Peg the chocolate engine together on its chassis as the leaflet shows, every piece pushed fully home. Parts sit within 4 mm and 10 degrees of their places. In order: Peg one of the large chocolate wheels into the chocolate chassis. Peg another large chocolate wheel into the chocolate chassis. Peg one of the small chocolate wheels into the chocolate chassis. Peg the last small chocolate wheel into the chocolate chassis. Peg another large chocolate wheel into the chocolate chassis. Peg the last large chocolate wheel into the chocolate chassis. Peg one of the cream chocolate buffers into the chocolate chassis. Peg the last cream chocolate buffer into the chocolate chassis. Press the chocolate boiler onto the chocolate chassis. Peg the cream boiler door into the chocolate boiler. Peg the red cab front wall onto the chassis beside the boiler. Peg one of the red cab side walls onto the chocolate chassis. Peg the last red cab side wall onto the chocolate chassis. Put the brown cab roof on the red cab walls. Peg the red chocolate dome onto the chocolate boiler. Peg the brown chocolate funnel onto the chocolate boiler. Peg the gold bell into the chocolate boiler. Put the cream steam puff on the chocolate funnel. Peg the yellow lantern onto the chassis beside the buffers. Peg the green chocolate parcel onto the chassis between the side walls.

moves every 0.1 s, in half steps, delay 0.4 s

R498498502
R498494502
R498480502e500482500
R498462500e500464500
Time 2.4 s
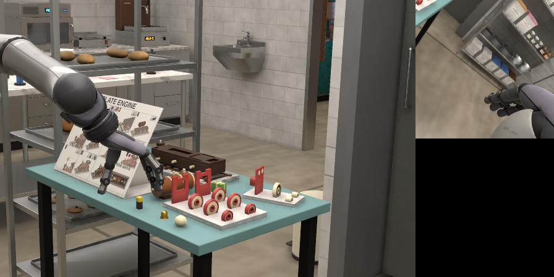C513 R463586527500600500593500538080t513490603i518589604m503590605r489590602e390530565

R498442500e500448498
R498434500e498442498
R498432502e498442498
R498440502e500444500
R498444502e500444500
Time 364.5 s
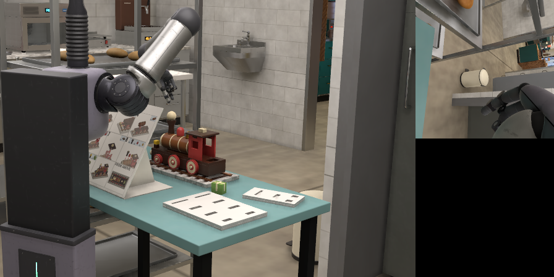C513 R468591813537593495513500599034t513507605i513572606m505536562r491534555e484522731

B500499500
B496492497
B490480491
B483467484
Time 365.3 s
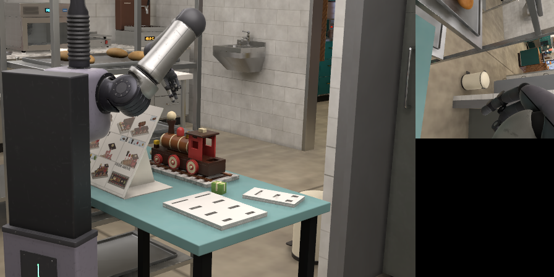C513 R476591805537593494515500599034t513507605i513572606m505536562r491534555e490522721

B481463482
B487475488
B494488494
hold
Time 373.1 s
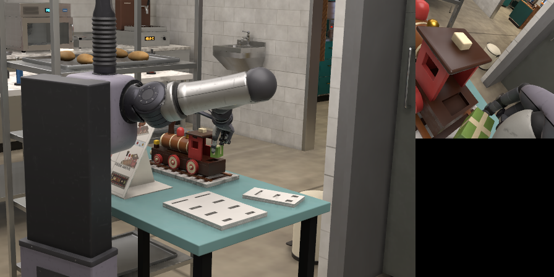C513 R509621752481597514560501580022t513515604i513563605m505538553r491535548e532553660

R481524524
R488514511
hold
R496500501
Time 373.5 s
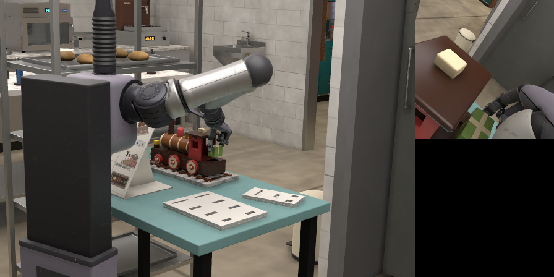C513 R507625762483597518570500571022t513515604i513563605m505538553r491535548e531549678

hold
hold
R498500498
R500500498
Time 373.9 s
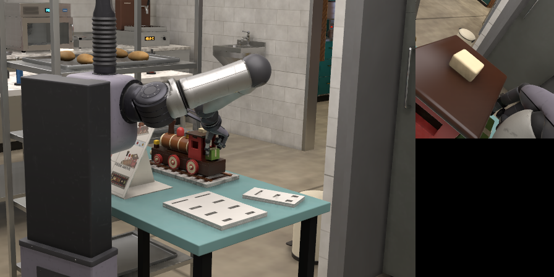C513 R506627763483597518571499571022t513515604i513563605m505538553r491535548e531550680

R500502498
R500500498
R500500498
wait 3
R498502498
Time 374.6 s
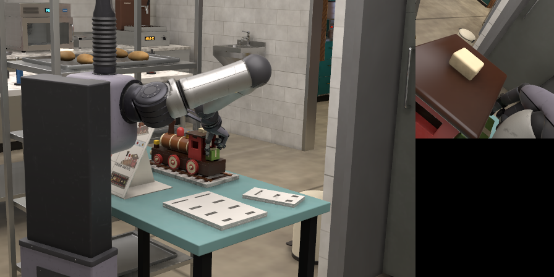C513 R506627763483597518571499571022t513515604i513563605m505538553r491535548e531550680

R498504498500500502500
R498508498
R498510500
R498508500
Rt502512498r500501499
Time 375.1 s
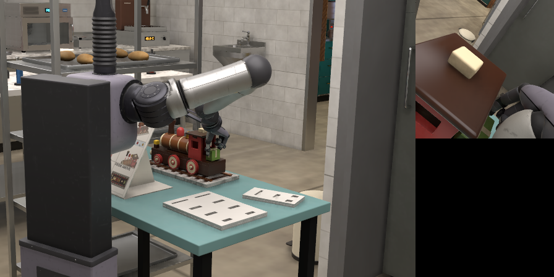C513 R506628763483597518571499571022t513515604i513563605m505538553r491535548e531550680

hold
hold
R498506500
R498512500
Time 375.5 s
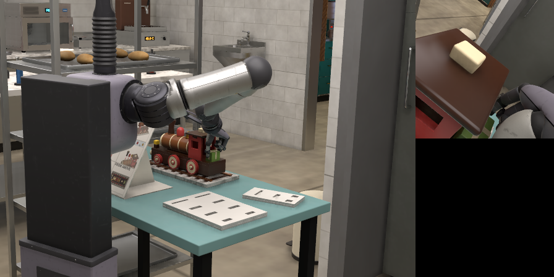C513 R506629763482597518571500571022t513515604i513563605m505538553r491536547e531551680

hold
R498506500t501509499i501491499
Rt500503500i500497500
Rt500499500i500501500
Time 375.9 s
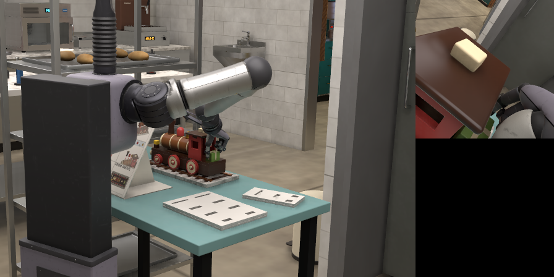C513 R506630763482597518571500571022t514515604i513563605m505538553r491536547e531552681

R498502500t500498500i500502500
R498500500t500497500i500503500
Rt500496500i500504500
Rt500495500i500505500m500499504r500499504
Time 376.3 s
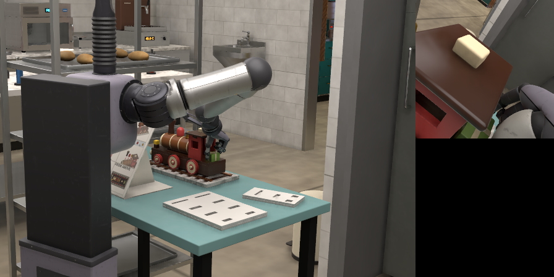C513 R506631763482597519571500571024t514514604i513564605m505538553r491536547e531552681

Rt499496500m500498506r500497505
Rt499498500m500499506r500498506
Ri500501500m500500505r500499504
Rm500501504r500500503
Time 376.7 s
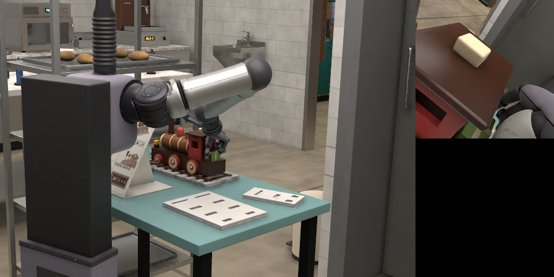C513 R506631763482597518571500571031t513509604i513569605m505537555r491536549e531552681

R500496498r500500502
R503480495
R508460490500498500500r500500501
R513430483500488500500
